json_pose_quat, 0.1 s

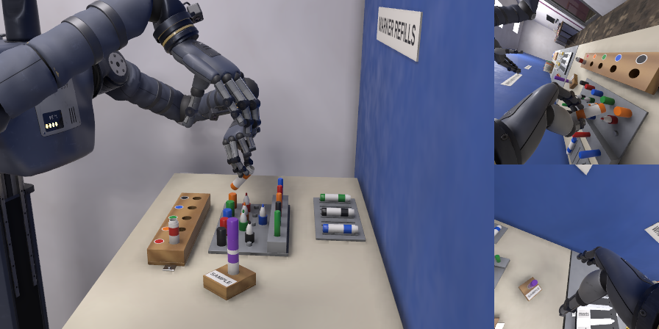R 580 -131 324, 0 0 -100, 100 0 0, 96, tips 15 -12 123, 21 106 124, 4 106 125, -13 107 122, -28 104 102. L 466 232 119, 41 -16 -90, 8 99 -14, 16, tips 15 -30 124, 24 -60 126, 6 -62 125, -10 -42 58, -22 -41 52. Base. Camera 945 -867 517, -38 87 -31, 92 39 -1
{"right": {"position": [0.580, -0.131, 0.324], "rotation": [0.001, -0.707, -0.707, 0.001], "gripper": 0.096, "thumb": [0.015, -0.012, 0.123], "index": [0.021, 0.106, 0.124], "middle": [0.004, 0.106, 0.125], "ring": [-0.013, 0.107, 0.122], "little": [-0.028, 0.104, 0.102]}, "left": {"position": [0.466, 0.232, 0.119], "rotation": [0.215, 0.024, 0.973, -0.078], "gripper": 0.016, "thumb": [0.015, -0.030, 0.124], "index": [0.024, -0.060, 0.126], "middle": [0.006, -0.062, 0.125], "ring": [-0.010, -0.042, 0.058], "little": [-0.022, -0.041, 0.052]}, "base": [0.000, 0.000, 0.000]}

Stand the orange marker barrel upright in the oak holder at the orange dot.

{"left": {"position": [0.452, 0.194, 0.121], "rotation": [0.284, 0.058, 0.953, -0.089], "gripper": 0.001, "thumb": [0.016, -0.038, 0.122], "index": [0.023, -0.055, 0.124], "middle": [0.006, -0.058, 0.124], "ring": [-0.010, -0.041, 0.059], "little": [-0.021, -0.040, 0.053]}}
